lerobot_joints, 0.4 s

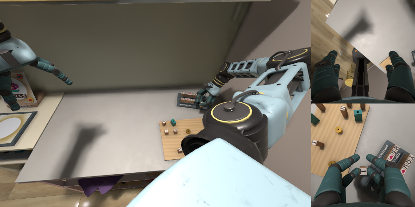R joints 59 106 -102 73 143 -66 -34, 234 -604 903, 18 43 -88, 92 -40 -1, 13, tips 19 -15 131, 19 15 131, -19 15 131, -19 -15 131. L joints 122 -4 -106 48 -54 98 -39, 513 -31 1225, 0 0 -100, 0 -100 0, 112, tips 19 66 131, 19 -66 131, -19 -66 131, -19 66 131. Torso joints 763. Base. Camera 105 -61 1460, 44 -48 -76, -74 -68 0
{"right_j1.pos": 58.7, "right_j2.pos": 106.1, "right_j3.pos": -102.2, "right_j4.pos": 72.6, "right_j5.pos": 143.3, "right_j6.pos": -66.3, "right_j7.pos": -33.6, "right_grip.pos": 12, "right_thumb_x.pos": 18.6, "right_thumb_y.pos": -15.0, "right_thumb_z.pos": 131.2, "right_index_x.pos": 18.6, "right_index_y.pos": 14.7, "right_index_z.pos": 131.0, "right_middle_x.pos": -18.6, "right_middle_y.pos": 15.4, "right_middle_z.pos": 131.4, "right_ring_x.pos": -18.6, "right_ring_y.pos": -15.2, "right_ring_z.pos": 131.0, "left_j1.pos": 121.8, "left_j2.pos": -4.4, "left_j3.pos": -106.2, "left_j4.pos": 48.4, "left_j5.pos": -54.4, "left_j6.pos": 98.2, "left_j7.pos": -39.3, "left_grip.pos": 100, "left_thumb_x.pos": 18.6, "left_thumb_y.pos": 66.1, "left_thumb_z.pos": 131.0, "left_index_x.pos": 18.6, "left_index_y.pos": -66.1, "left_index_z.pos": 131.0, "left_middle_x.pos": -18.6, "left_middle_y.pos": -66.1, "left_middle_z.pos": 131.0, "left_ring_x.pos": -18.6, "left_ring_y.pos": 66.1, "left_ring_z.pos": 131.0, "t1.pos": 762.8, "forward.pos": 0.0, "left.pos": 0.0, "turn_left.pos": 0.0}

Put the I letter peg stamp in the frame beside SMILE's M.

{"right_j1.pos": 58.6, "right_j2.pos": 104.6, "right_j3.pos": -101.9, "right_j4.pos": 70.4, "right_j5.pos": 148.5, "right_j6.pos": -58.4, "right_j7.pos": -17.4, "right_grip.pos": 12, "right_thumb_x.pos": 18.6, "right_thumb_y.pos": -14.6, "right_thumb_z.pos": 131.5, "right_index_x.pos": 18.6, "right_index_y.pos": 14.5, "right_index_z.pos": 131.2, "right_middle_x.pos": -18.6, "right_middle_y.pos": 9.4, "right_middle_z.pos": 129.4, "right_ring_x.pos": -18.6, "right_ring_y.pos": -10.6, "right_ring_z.pos": 130.2, "left_j1.pos": 121.8, "left_j2.pos": -4.4, "left_j3.pos": -106.2, "left_j4.pos": 48.3, "left_j5.pos": -54.4, "left_j6.pos": 98.2, "left_j7.pos": -39.3, "left_grip.pos": 100, "left_thumb_x.pos": 18.6, "left_thumb_y.pos": 66.1, "left_thumb_z.pos": 131.0, "left_index_x.pos": 18.6, "left_index_y.pos": -66.1, "left_index_z.pos": 131.0, "left_middle_x.pos": -18.6, "left_middle_y.pos": -66.1, "left_middle_z.pos": 131.0, "left_ring_x.pos": -18.6, "left_ring_y.pos": 66.1, "left_ring_z.pos": 131.0, "t1.pos": 762.8, "forward.pos": 0.1, "left.pos": 0.0, "turn_left.pos": 0.0}
